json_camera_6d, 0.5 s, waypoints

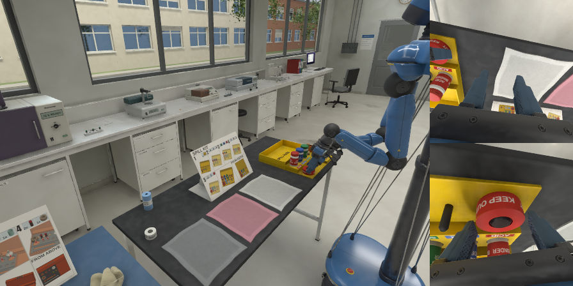R 618 162 1583, -47 71 53, -38 37 -85, 86. L 542 117 1338, -20 81 56, -66 31 -68, 43. Base. Camera 832, -3 -92 -39
{"right": {"position": [0.618, 0.162, 1.583], "rotation": [0.795, 0.599, -0.096, -0.383, 0.373, -0.845], "gripper": 0.086}, "left": {"position": [0.542, 0.117, 1.338], "rotation": [0.722, 0.508, -0.470, -0.661, 0.306, -0.685], "gripper": 0.043}, "base": [0.000, 0.000, 0.000]}

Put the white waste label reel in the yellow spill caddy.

{"right": {"position": [0.671, 0.088, 1.587], "rotation": [0.796, 0.598, -0.096, -0.383, 0.374, -0.845], "gripper": 0.086}, "left": {"position": [0.543, 0.117, 1.338], "rotation": [0.722, 0.508, -0.470, -0.661, 0.306, -0.685], "gripper": 0.043}, "base": [0.000, 0.000, 0.000]}
